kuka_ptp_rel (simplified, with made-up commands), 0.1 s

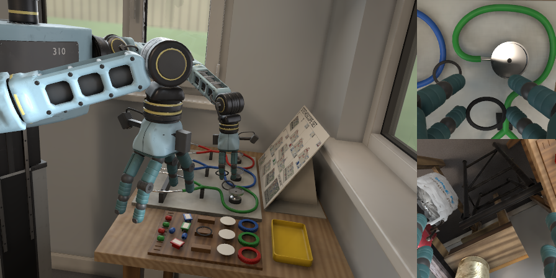R joints 81 17 -67 75 -104 107 144, 535 -69 244, 0 0 -100, 0 100 0, 112, tips 19 -66 131, 19 66 131, -19 66 131, -19 -66 131. L joints 28 88 -46 110 -102 70 -38, 402 433 85, 9 4 -100, 47 -88 1, 40, tips 19 28 131, 19 -28 131, -19 -28 131, -19 28 131. Torso joints 756. Base. Camera 868 -474 522, -49 81 -31, 83 54 9

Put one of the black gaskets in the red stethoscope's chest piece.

L: PTP_REL {A1 -0.69, A2 3.13, A3 -1.68, A4 -1.55, A5 2.89, A6 -3.92, A7 -3.87}
